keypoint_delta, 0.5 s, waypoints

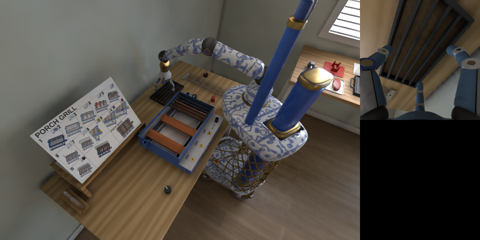R -78 968 1105, 0 100 1, -81 0 59, 121, tips 0 -69 147, 59 34 147, -59 34 147. Base. Camera 1020, 2 77 63, 100 -3 0

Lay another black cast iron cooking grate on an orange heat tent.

R501533499503500498495500502t500500500i500500500m499501500 B500500500
